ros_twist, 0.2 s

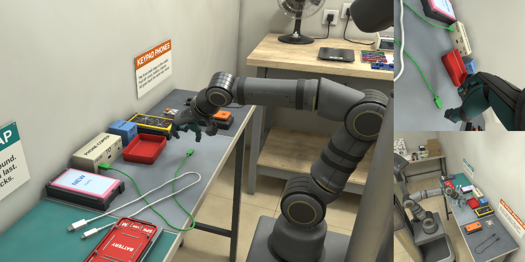R 390 -55 908, 2 -40 -92, 100 5 0, 30, tips 12 10 105, 13 69 105, 5 37 62. Base. Camera 68 742 1377, 31 -83 -46, -94 -35 0

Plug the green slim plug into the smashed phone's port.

twist: {linear: {x: -0.012, y: -0.012, z: -0.011}, angular: {x: 0.02, y: -0.02, z: -0.05}}
gripper: {position: 0.030}
thumb: {thumb_x: 0.000, thumb_y: 0.000, thumb_z: 0.000}
index: {index_x: 0.000, index_y: 0.000, index_z: 0.000}
middle: {middle_x: 0.000, middle_y: 0.000, middle_z: 0.000}
cmd_vel: {linear: {x: 0.000, y: 0.000}, angular: {z: 0.00}}
